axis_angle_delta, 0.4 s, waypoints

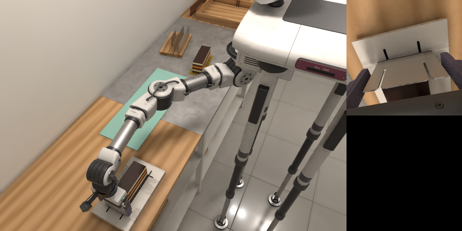R 440 656 64, 0 0 -100, 100 0 0, 110. Base. Camera 46 905 984, 33 -58 -74, -88 -47 -2

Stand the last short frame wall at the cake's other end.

position: 0.4 -1.4 5.9; rotation: -0.01 0.02 -1.00 1.0
base: 0.0 0.0 0.0
